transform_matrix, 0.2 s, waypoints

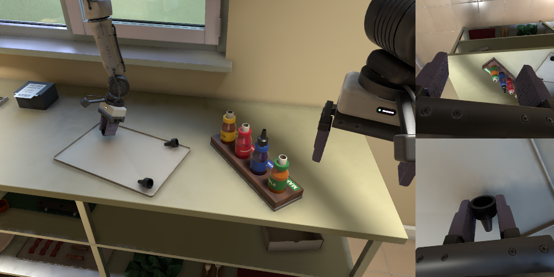R 132 -524 44, 38 -16 -91, -40 -92 -1, 31. L 482 233 457, 0 0 -100, 0 -100 0, 94. Base. Camera 849 169 718, -74 -31 -60, -40 92 2
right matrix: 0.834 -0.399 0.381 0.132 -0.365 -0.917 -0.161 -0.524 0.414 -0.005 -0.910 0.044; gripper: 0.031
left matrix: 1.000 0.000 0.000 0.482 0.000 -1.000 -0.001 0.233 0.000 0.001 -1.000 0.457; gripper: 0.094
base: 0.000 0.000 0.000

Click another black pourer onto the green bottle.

right matrix: 0.891 -0.423 0.167 0.135 -0.426 -0.905 -0.020 -0.434 0.160 -0.053 -0.986 0.074; gripper: 0.019
left matrix: 1.000 0.000 0.000 0.482 0.000 -1.000 0.000 0.234 0.000 0.000 -1.000 0.457
